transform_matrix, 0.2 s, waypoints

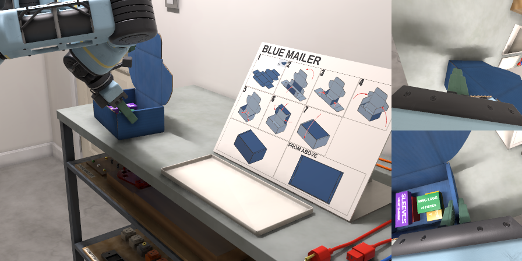R 465 -93 59, 57 -4 -82, -7 -100 1, 11. L 596 160 138, -4 -50 -87, -5 -87 50, 0. Base. Camera -30 -1264 486, 48 81 -35, 86 -51 0
right matrix: 0.821 -0.065 0.568 0.465 -0.050 -0.998 -0.042 -0.093 0.569 0.006 -0.822 0.059; gripper: 0.011
left matrix: 0.998 -0.046 -0.041 0.596 -0.060 -0.865 -0.497 0.160 -0.012 0.499 -0.867 0.138; gripper: 0.000
base: 0.000 0.000 0.000

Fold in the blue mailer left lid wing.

right matrix: 0.821 -0.065 0.567 0.465 -0.051 -0.998 -0.042 -0.093 0.569 0.005 -0.822 0.058; gripper: 0.000
left matrix: 0.999 -0.047 -0.005 0.583 -0.043 -0.867 -0.496 0.159 0.019 0.496 -0.868 0.138
